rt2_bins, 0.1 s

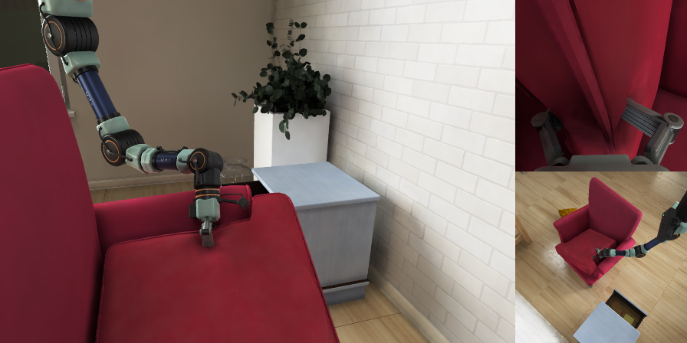R 314 -462 559, -7 -53 -85, -28 -80 53, 86. Base. Camera 179 -1277 1071, 28 90 -34, 96 -29 1

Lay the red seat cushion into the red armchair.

0 128 128 128 128 128 128 52 128 128 128
